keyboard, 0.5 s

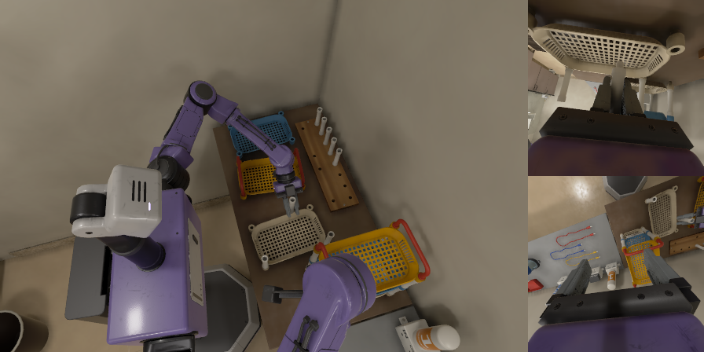R 88 653 73, 0 100 0, -15 0 99, 94. L 81 1103 445, 19 70 -69, 97 -1 26, 21. Base. Camera 2051, -2 88 47, 100 2 0

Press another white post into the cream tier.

L> a108 r1 s35 e20 x21
